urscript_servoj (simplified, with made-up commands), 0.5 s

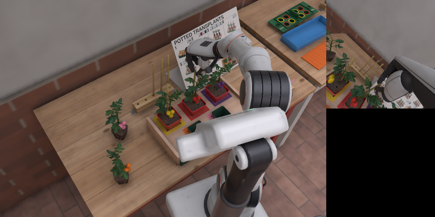R joints 25 6 118 42 40 -97, 601 -119 1084, 9 -2 -100, 93 37 8, 0, tips 21 50 177, 23 80 178, 9 62 105, -14 57 94, -30 56 84. Torso joints 595. Base. Camera -211 353 2119, 54 -22 -82, -37 -93 0
servoj([0.4284, 0.1125, 2.0541, 0.7416, 0.6998, -1.6879])
rq_move(255)
set_thumb([0.021, 0.050, 0.177])
set_index([0.023, 0.080, 0.178])
set_middle([0.009, 0.062, 0.105])
set_ring([-0.014, 0.057, 0.094])
set_little([-0.030, 0.056, 0.084])
set_torso([0.595])
set_base([0.000, 0.000, 0.0000])

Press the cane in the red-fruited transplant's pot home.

servoj([0.4311, 0.1115, 2.0615, 0.7583, 0.6934, -1.7047])
set_thumb([0.022, 0.059, 0.173])
set_index([0.024, 0.070, 0.175])
set_middle([0.009, 0.062, 0.097])
set_ring([-0.014, 0.057, 0.086])
set_little([-0.029, 0.057, 0.078])
set_base([0.000, 0.000, 0.0001])
